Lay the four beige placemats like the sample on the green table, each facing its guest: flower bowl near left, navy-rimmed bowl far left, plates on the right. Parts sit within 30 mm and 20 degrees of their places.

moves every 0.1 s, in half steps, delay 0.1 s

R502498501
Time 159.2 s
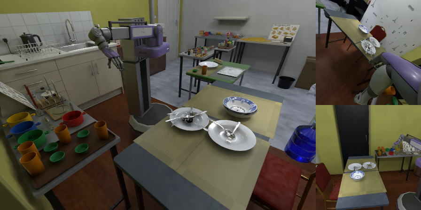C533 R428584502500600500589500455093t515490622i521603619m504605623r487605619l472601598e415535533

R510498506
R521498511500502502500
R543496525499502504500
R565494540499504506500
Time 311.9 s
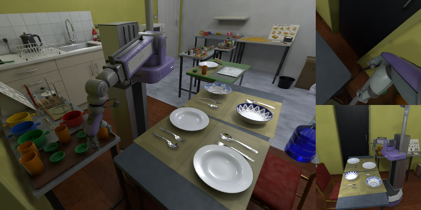C533 R433622375513596524457527414078t515501622i524594622m506594623r492531578l482532570e448562410

R359492530488512509500
R359492519488512509500
R357492503488512509500
R356492489490512509500
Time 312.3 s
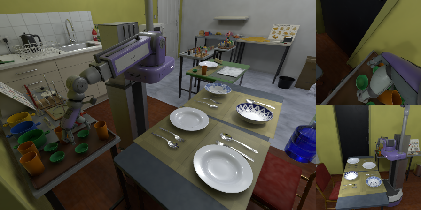C533 R401620380510599514448517417078t515501622i524594622m506594623r492531578l482532570e423562418

R353494479490512509500
R354494475490512511500
R354494475490512511500
R359492476490512509500
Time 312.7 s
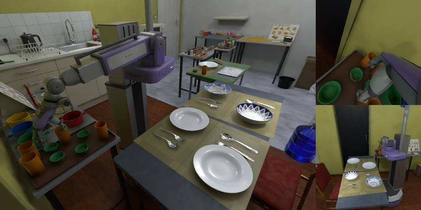C533 R376619377506600508441510420078t515501622i524594622m506594623r492531578l482532570e407563416

R369492476490510509500
R386494478492508508500
R420496482494506508500
R448496490495504505500
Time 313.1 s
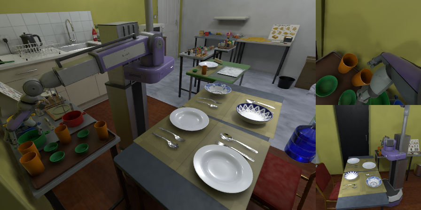C533 R350619373502600501436502424078t515501622i524594622m506594623r492531578l482532570e383564412

R476496495
R489496498499502502500
R498498499
hold
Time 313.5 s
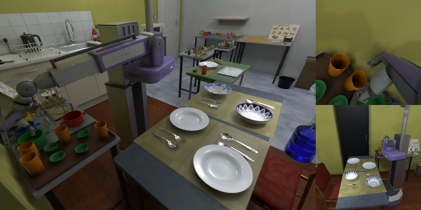C533 R346618372500600500434500424078t515501622i524594622m506594623r492531578l482532570e381564412

hold
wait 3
R506496501
hold
hold
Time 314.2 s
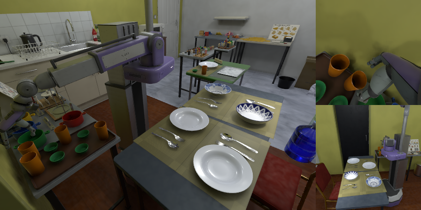C533 R346618372500600500434500424078t515501622i524594622m506594623r492531578l482532570e381564412

hold
R504508501
R504518501
R506534501
R506548501
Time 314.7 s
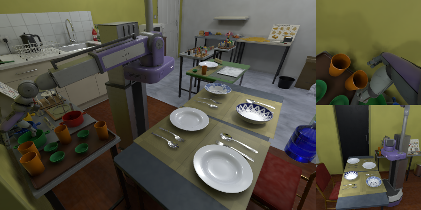C533 R347620372500600500434500424078t515501622i524594622m506594623r492531578l482532570e381566412

R508554500
R506548501
R504534501
R502518501
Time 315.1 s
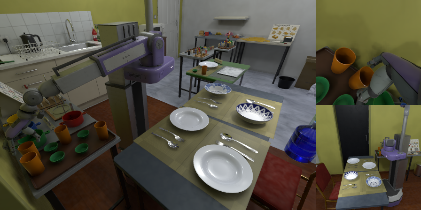C533 R348631372500600500435500424078t515501622i524594622m506594623r492531578l482532570e382576412

R502508501
hold
hold
Rt500503500i500497501m500496500
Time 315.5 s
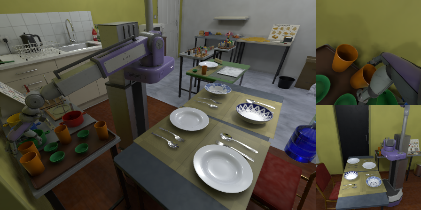C533 R348633372500600500435500424078t515501622i524594622m506594623r492531578l482532570e382577412

Rt500505500i500495501m500495500
Ri500495501m500495500
Rt500504500i500495500m500495500
Rt500503500m500495500
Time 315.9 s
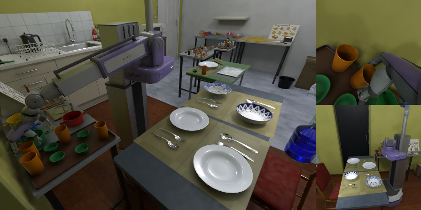C533 R348633372500600500434500424067t515506622i524588623m506588623r492531578l482532570e382577412

Rt500503500i500496500m500495500
Rt500503500i500494500m500495500
Rt500503500i500493500m500495500
Rt500503500i500494500m500495500
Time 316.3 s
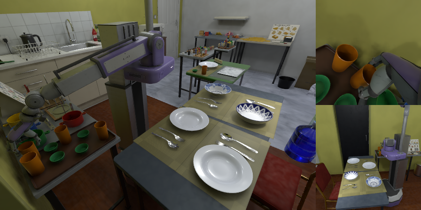C533 R348633372500600500434500424057t515510622i524581623m506582623r492531578l482532570e382577412

Rt500503500i500494500m500495500
Rt500504500i500495500m500495500
Rt500503500i500499500m500499500
Rt501511499i499497500m500496499r500499497l501500498
Rt501518497i499493500m500492498r500499496l502499496
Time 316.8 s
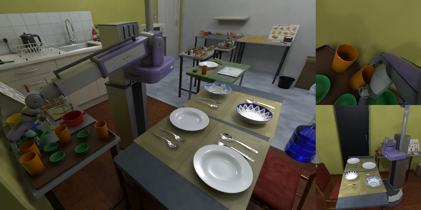C533 R348633372500600500434500424052t515511622i524578623m506579623r492531578l482532570e382577412

R502494500t501519496i499491499m500491497r500499496
R502486500t501520496i499488499m500488497r500499496l502499496
R502468500r500499496l501499496
R504448501r500499496l501499496
